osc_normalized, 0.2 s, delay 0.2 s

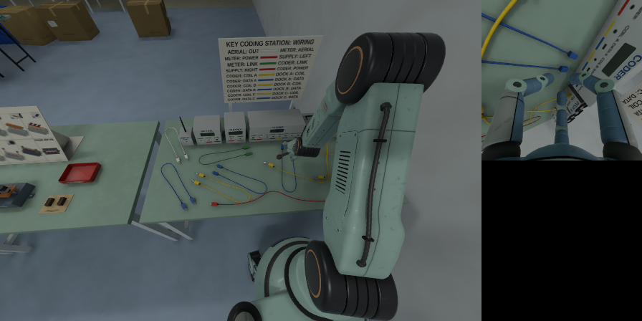R 492 -167 96, 54 -20 -81, 78 -25 58, 29, tips 0 -23 147, 20 11 147, -20 11 147. Base. Head -11 56. Camera 39 196 767, 54 -11 -83, -19 -98 0

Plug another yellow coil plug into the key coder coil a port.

[-0.059, 0.173, -0.046, 0.299, -0.046, 0.115, 0.58, 0.000, 0.000, 0.000, 0.000, 0.000, 0.000, 0.000, 0.000, 0.000, 0.000, 0.000, 0.000, 0.000, 0.000]
